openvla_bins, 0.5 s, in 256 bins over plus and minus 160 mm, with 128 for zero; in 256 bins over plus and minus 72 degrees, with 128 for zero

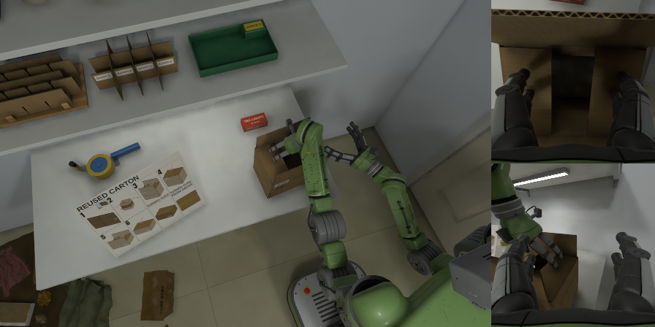R 350 -93 1189, -69 -67 25, 72 -63 30, 126, tips 18 -74 146, 18 74 147, -18 74 147, -18 -74 147. L 175 -60 1275, -13 15 98, 92 -36 18, 126, tips 18 74 146, 18 -74 147, -18 -75 146, -18 74 147. Base. Camera 1335, 1 -42 -91

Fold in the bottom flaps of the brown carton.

115 105 149 128 128 128 255 128 128 128 128 128 128 128 128 128 128 128 128 128 128 128 128 128 128 255 128 128 128 128 128 128 128 128 128 128 128 127 128 128 128
